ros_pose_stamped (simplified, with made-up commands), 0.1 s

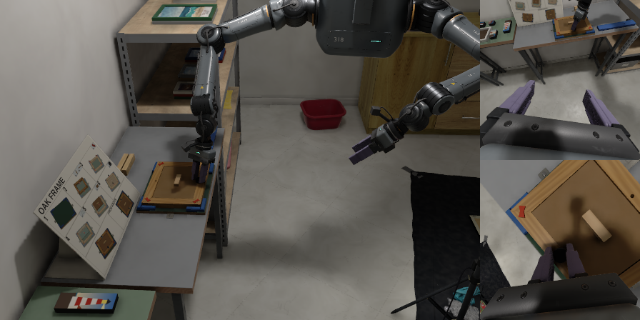R 444 -551 44, 32 -13 -94, -37 -93 0, 27. L 522 17 271, 6 -74 -67, -97 11 -22, 94. Base. Camera 1772 -75 1061, -81 -19 -56, -21 98 -2
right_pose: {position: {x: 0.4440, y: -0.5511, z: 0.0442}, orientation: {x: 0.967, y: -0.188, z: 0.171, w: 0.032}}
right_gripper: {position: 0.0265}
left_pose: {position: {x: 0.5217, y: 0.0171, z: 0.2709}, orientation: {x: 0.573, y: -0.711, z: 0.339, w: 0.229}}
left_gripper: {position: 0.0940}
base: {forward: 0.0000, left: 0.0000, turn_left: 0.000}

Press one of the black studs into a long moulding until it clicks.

right_pose: {position: {x: 0.4438, y: -0.5510, z: 0.0430}, orientation: {x: 0.967, y: -0.188, z: 0.171, w: 0.032}}
right_gripper: {position: 0.0000}
left_pose: {position: {x: 0.5217, y: 0.0170, z: 0.2710}, orientation: {x: 0.573, y: -0.711, z: 0.339, w: 0.229}}
base: {forward: 0.0000, left: 0.0001, turn_left: 0.000}
